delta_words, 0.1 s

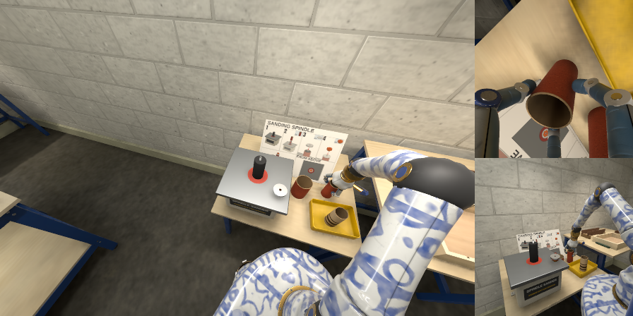R 491 716 398, 15 96 23, -96 20 -20, 54, tips 0 -35 147, 31 18 147, -30 17 147. Base. Camera 809, 0 78 63, 100 0 0

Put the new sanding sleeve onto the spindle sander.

R right 0 close 17t500510497i487493495m510494496
